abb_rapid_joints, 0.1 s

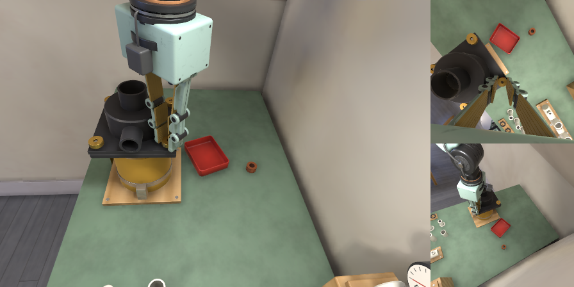R joints 43 41 95 2 43 -2, 631 -556 227, 2 1 -100, -68 -74 -3, 26. Torso joints 166. Camera 250 -584 581, 70 -14 -70, -10 -99 9
MoveAbsJ [43.4,41.0,95.5,2.1,43.3,-2.4], vmax, fine, tool0;
g_MoveTo 25.9;
Set_torso [165.6];

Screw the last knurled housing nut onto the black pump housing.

MoveAbsJ [43.5,40.9,95.4,2.5,43.4,17.7], vmax, fine, tool0;
g_MoveTo 0.0;
